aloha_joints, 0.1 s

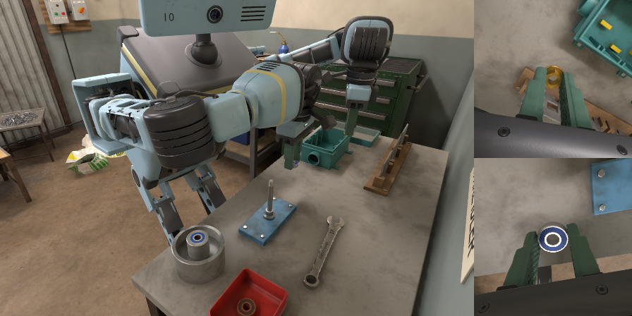R joints 132 4 -85 99 101 -94 -97, 402 62 956, 0 1 -100, 22 -98 -1, 31. L joints 150 48 -99 111 112 -95 92, 458 222 1017, -1 0 -100, -51 86 0, 16. Torso joints 344. Base. Camera 769 -451 1323, -65 57 -50, 67 74 -1
[2.620, 0.834, -1.733, 1.930, 1.963, -1.657, 1.614, 0.15, 2.296, 0.074, -1.483, 1.729, 1.762, -1.633, -1.690, 0.28, 0.344, 0.000, 0.000, 0.000]

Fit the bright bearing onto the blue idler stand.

[2.621, 0.833, -1.733, 1.929, 1.964, -1.658, 1.615, 0.07, 2.360, 0.096, -1.439, 1.706, 1.833, -1.681, -1.720, 0.01, 0.343, 0.000, 0.000, 0.000]
